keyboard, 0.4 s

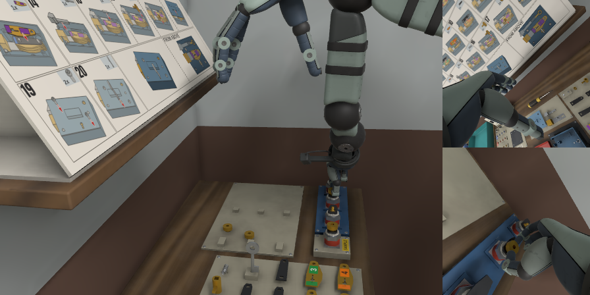R 240 467 920, 0 100 -1, 16 1 99, 9, tips 14 24 90, 15 53 92, 5 38 53, -8 36 47. L 48 87 477, 0 100 0, 100 0 -9, 81, tips 13 10 103, 18 -89 104, 3 -89 105, -11 -90 102. Base. Camera 1320, -2 34 94, 100 6 0

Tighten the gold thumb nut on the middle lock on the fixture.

R> a1 f1 s1 e47 x9 thumb 1 -1 0 middle 0 0 1
